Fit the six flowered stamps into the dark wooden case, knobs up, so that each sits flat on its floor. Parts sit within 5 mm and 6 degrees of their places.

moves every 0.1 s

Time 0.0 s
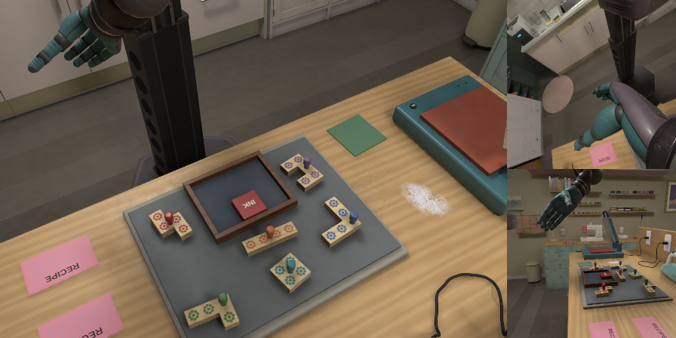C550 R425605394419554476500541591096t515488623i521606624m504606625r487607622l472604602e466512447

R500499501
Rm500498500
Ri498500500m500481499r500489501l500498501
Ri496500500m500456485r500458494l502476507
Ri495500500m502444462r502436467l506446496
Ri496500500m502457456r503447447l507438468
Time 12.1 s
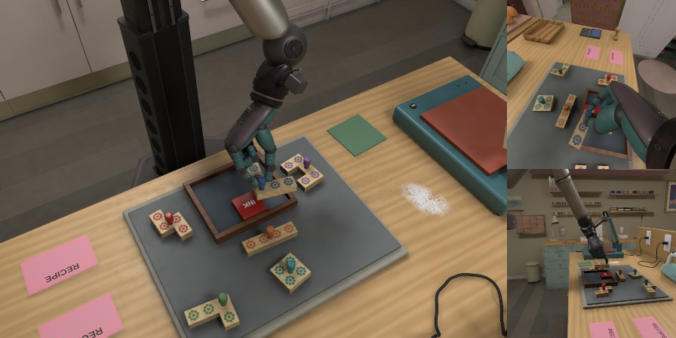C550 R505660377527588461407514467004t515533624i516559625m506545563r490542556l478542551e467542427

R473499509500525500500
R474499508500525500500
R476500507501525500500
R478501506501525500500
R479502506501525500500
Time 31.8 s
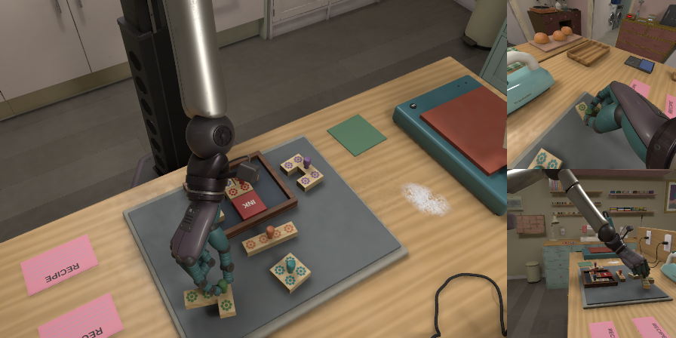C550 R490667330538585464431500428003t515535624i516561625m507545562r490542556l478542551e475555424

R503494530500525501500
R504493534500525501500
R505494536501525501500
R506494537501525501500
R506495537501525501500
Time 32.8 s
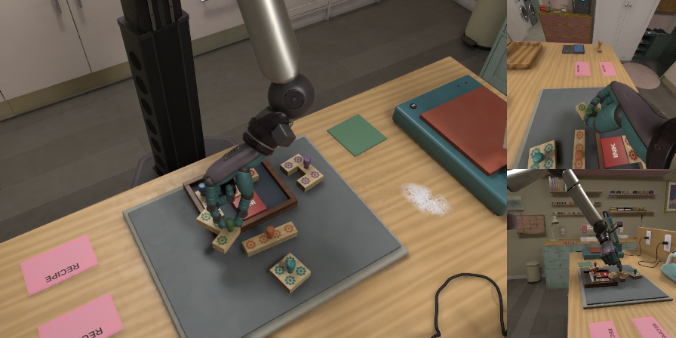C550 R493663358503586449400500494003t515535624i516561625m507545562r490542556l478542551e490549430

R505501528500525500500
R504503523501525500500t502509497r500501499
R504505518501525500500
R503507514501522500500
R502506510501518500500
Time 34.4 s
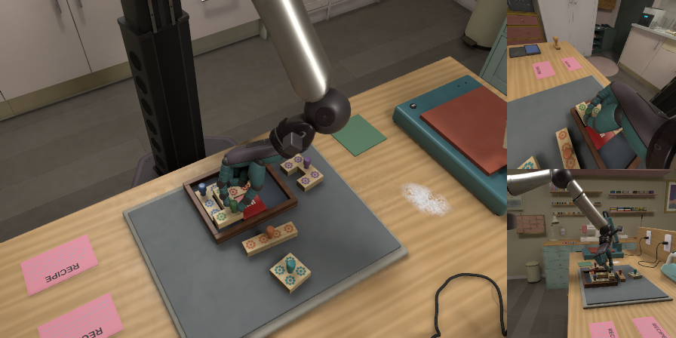C550 R495668369479587456406495535002t516535624i516561625m507545562r490543556l478542551e494561429

R499505500
R499506500
R499506501t500508498
R499507501
R499506501
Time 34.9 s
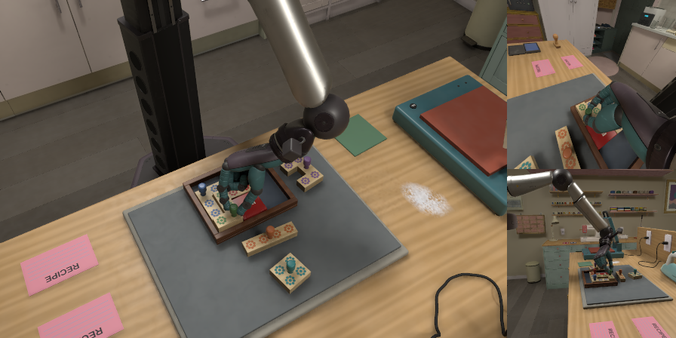C550 R495671369479587456406495535003t516535624i516561625m507545562r490543556l478542551e495563429

R499506501
R499505501
R499504501
hold
hold
hold
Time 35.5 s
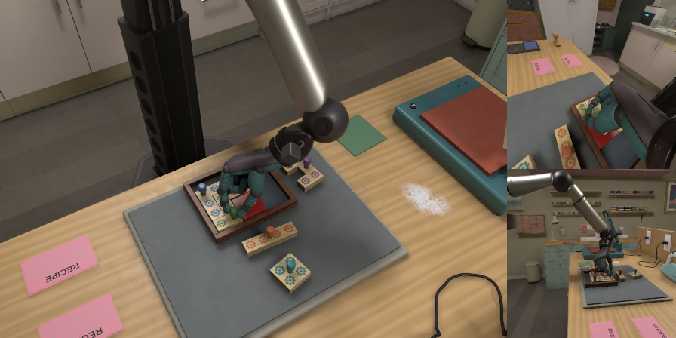C550 R494673369479587456406495535002t516535624i516561625m507545562r490543556l478542551e495565429

Rt500504499i500496499
Rt499500500i500499500
Rt500498500i500502500
Rt500496500i500504500
Rt500496500i500504500
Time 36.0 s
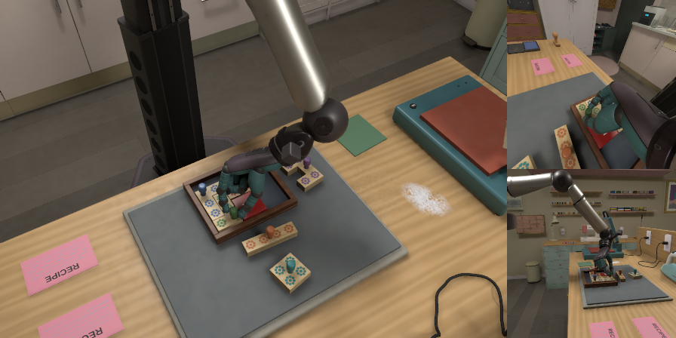C550 R494673369479587456406495535007t516533624i516564625m507545562r490543556l478542551e495565429

Rt500495500m500500501r500500501
Ri499500500m500499505r500499502l500499504
Rt499497500i499500500m500498507r500498506l500499503
R500495501m500498508r500499504l501498506
R500488501m500500504r500497504l501499504
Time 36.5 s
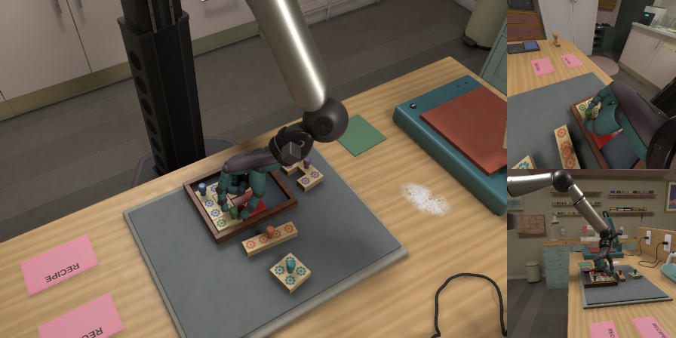C550 R494673369479587456406495535011t515528624i515566625m507543569r490541560l478540555e495565429

R503482499500497499500m499501504r500498504l500500503
R508479495500494499500m499501503l500500502
R516481490500489498500
R524487486500484498500m500500502r500501502e509489507
R529494483500481497500l500500501
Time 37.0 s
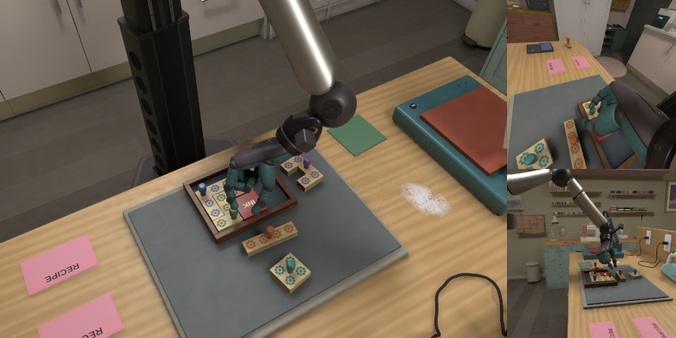C550 R501665365487588454402497522012t515528624i515566625m506543574r490540565l479539559e495559430

R530501483500480497500
R526505485499483497500
R518507489499487498500
R511506494
R505503498500496499500
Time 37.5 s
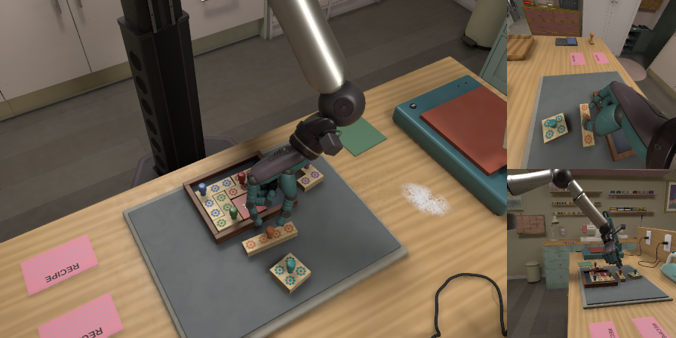C550 R510668360499588452400500502012t515528624i515566625m506543574r490540566l478540559e498560432

hold
hold
hold
R499505501
R499510501
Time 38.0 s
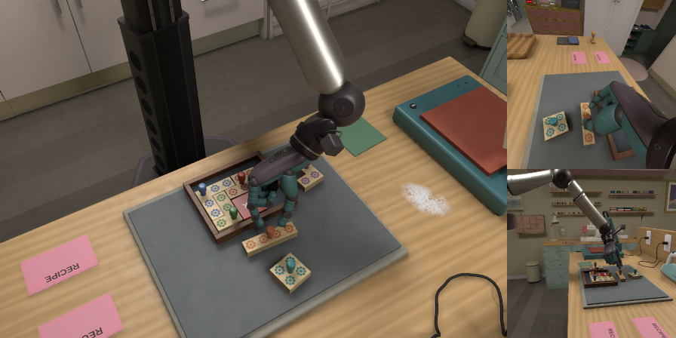C550 R511668360500588452400500501012t515528624i515566625m506543574r490540566l478540559e498560432

R499515501
R499515500
R499513500
R499510501
R499506501
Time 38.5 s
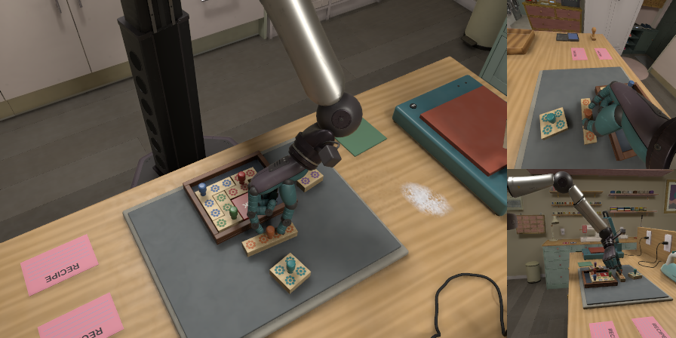C550 R511674360500588452400500501012t515528624i515566625m506543574r490540566l478540559e499565431

hold
hold
Rt500505500i501495500
hold
Rt500505500i500494500
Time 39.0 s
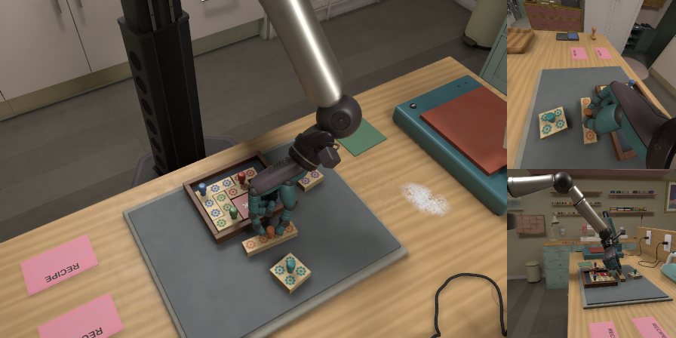C550 R511675360500588452400500501006t515532625i516562626m506543574r490540566l478540559e499566431

Rt500505500i500494500
Rt500505500i500495500
Rt500502499i500497499
Rt500506497i501493497m500500499r500500499l501500499
Rt501510496i502490496m500500497r500500497l501500497
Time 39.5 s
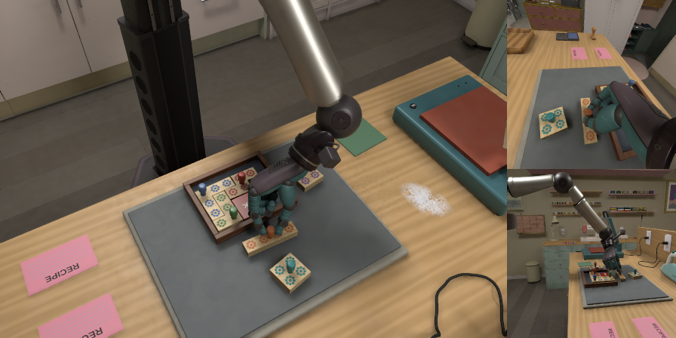C550 R510675360500588452400500501004t515533625i516559626m506543574r490540565l478540559e499566431

Ri502491497
R499495501m500500497r500500497
R499490501m500500497r500500497l500500498
R499483501m500500497l500500498
R499481501m500500497r500500497l500500498
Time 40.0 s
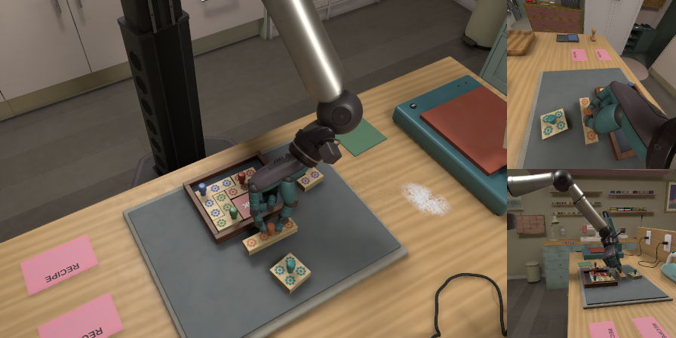C550 R510672360500588452400500501003t515533624i517559625m506543569r490540561l479540555e499564431

R499485501m500500497r500500497l500501498
hold
Rm500500497r500501498l500501498
hold
Rm500500497l500501498
Rm500501498r499501499
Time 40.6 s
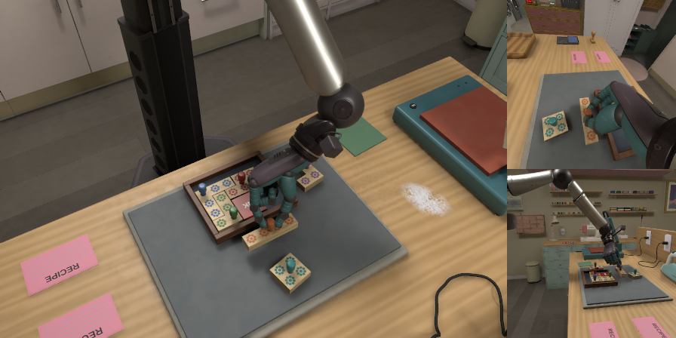C550 R510669360500588452400500501003t515533624i517559625m506544564r491541557l478541552e498561431

R499496501
R499490502
R496483506t502510498m500501499r500501499
R490476512
R482473522
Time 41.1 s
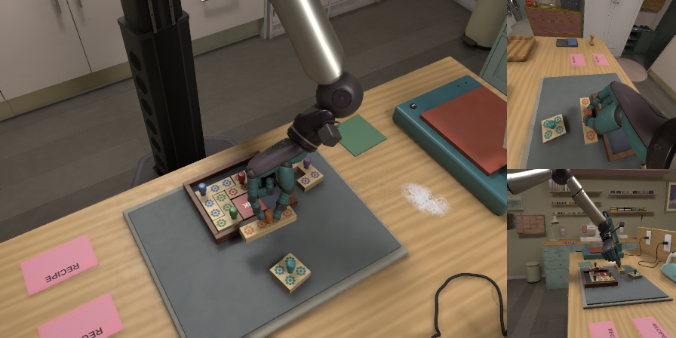C550 R509663362500588452400500501003t516534624i516559625m506545563r490542556l478542551e497556432

R474472532
R468477541
R465483545e491458514
R463492548501501500500e493466513
R463499548
